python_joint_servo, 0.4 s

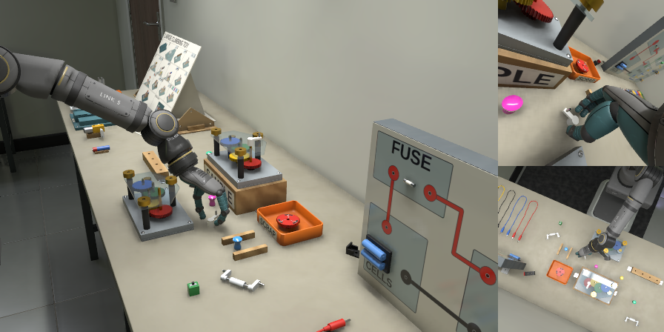R joints -23 41 -28 86 -20 36 70, 602 -50 822, 0 1 -100, 63 -78 0, 27, tips 13 19 104, 18 59 105, 3 59 105. Torso joints 443. Base. Camera 315 -887 1321, 38 84 -40, 91 -41 -1
arm.servo_j([-0.396, 0.709, -0.482, 1.499, -0.355, 0.632, 1.221])
arm.gripper.move(0.027)
arm.move_thumb(0.013, 0.019, 0.104)
arm.move_index(0.018, 0.059, 0.105)
arm.move_middle(0.003, 0.059, 0.105)
torso.move(0.443)
base.move(0.000, 0.000, 0.000)

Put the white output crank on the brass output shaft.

arm.servo_j([-0.397, 0.727, -0.484, 1.502, -0.355, 0.615, 1.233])
arm.gripper.move(0.026)
arm.move_index(0.018, 0.058, 0.105)
